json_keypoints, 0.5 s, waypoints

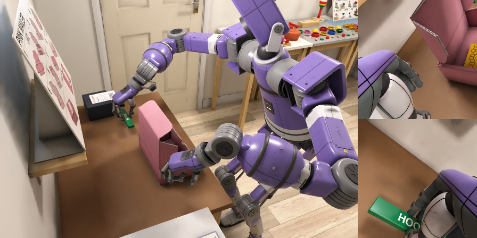R 572 -262 854, 8 0 -100, 100 -2 8, 21, tips 14 17 125, 24 52 126, 6 53 126, -10 40 59. L 518 198 913, 3 -3 -100, -79 61 -4, 42, tips 15 -18 124, 23 -75 125, 6 -75 125, -10 -41 66. Base. Camera 765 691 1538, -35 -73 -59, -91 41 2
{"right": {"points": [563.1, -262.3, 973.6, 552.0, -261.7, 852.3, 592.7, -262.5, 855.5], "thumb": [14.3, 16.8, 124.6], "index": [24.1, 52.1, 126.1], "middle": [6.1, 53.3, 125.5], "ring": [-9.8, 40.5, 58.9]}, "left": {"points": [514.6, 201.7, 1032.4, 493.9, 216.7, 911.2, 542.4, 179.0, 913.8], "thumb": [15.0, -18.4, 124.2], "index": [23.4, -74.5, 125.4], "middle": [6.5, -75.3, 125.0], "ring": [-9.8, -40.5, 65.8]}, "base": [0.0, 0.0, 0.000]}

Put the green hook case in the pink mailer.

{"right": {"points": [554.1, -261.7, 978.6, 549.8, -261.2, 858.0, 575.8, -261.7, 859.9], "thumb": [16.2, 35.9, 121.5], "index": [21.3, 41.8, 121.9], "middle": [5.2, 46.4, 121.8], "ring": [-9.8, 41.5, 56.9]}, "left": {"points": [515.0, 201.7, 1032.0, 494.1, 216.7, 910.9, 542.8, 179.0, 913.4], "thumb": [15.2, -18.4, 123.9], "index": [23.3, -74.7, 125.5], "middle": [6.4, -75.4, 124.9], "ring": [-9.8, -40.5, 65.0]}, "base": [-0.4, 0.0, 0.000]}
